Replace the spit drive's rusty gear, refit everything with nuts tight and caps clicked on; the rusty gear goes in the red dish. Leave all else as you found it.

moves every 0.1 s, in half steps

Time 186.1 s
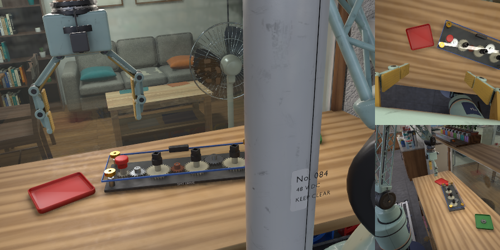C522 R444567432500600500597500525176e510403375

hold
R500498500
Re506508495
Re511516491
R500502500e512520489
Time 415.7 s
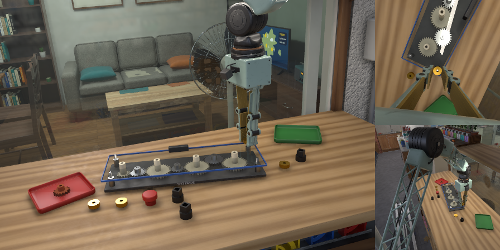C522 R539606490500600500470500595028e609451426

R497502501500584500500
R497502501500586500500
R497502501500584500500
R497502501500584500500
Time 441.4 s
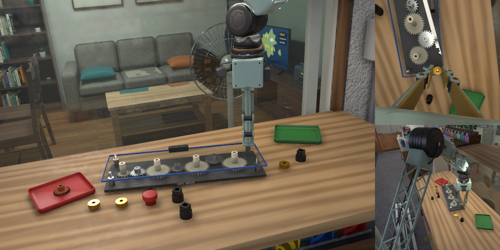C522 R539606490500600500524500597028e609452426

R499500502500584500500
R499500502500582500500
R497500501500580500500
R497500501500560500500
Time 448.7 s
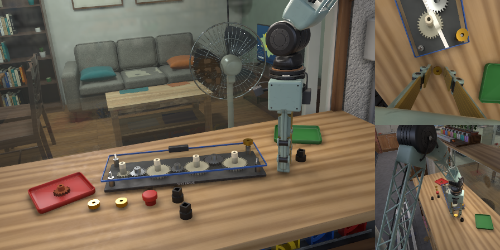C522 R561617470500600500535500594044e618444418

R500500500500500500460
R500500500500500500460
R500500500500500500469
hold
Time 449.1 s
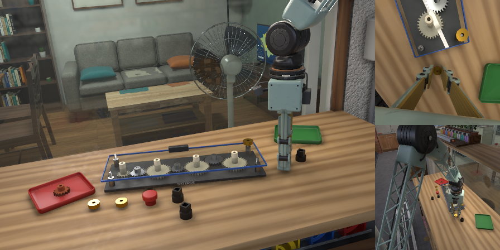C522 R561617470500600500535500594027e618444418

hold
hold
R500482500
R500466500500494500500
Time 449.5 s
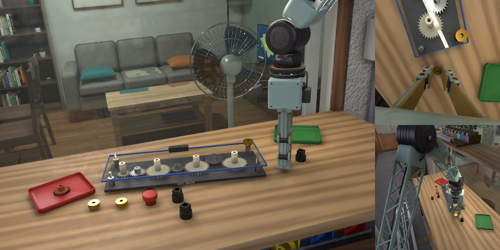C522 R561615470500600500535500594026e619443418

R501460498500468500500
R498470499500440500500
R496470499500424500500
R491466499500422500500
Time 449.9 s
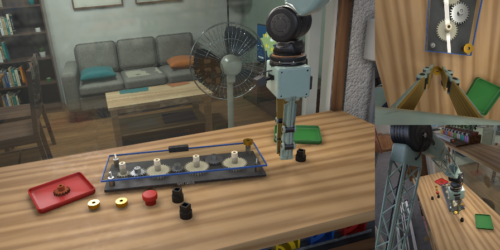C522 R560608470500600500491500600026e623440414

R485464494500422500500
R477466491500422500500
R467472487500422500500
R460480487500422500500
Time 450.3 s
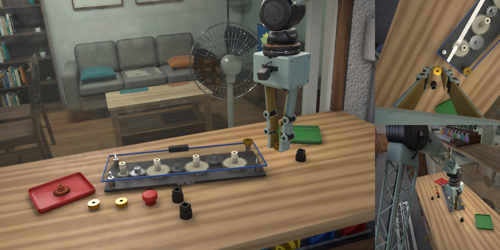C522 R555601468500600500438500578026e623439410

R459490486500422500500
R459496486500422500500
R460500487499422502500
R463502487499422502500
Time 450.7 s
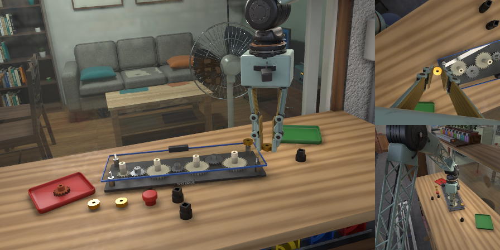C522 R546600465501600500405500531026e619440409

R469502488499422502500
R472502491499422502500
R478502492499422502500
R483504493499426502500
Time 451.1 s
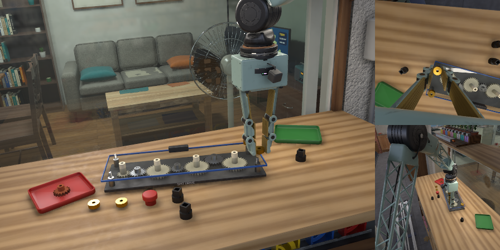C522 R541601463501600500403500474026e615442409

R491504496500454500500
R496508499502484501500
hold
R502504501
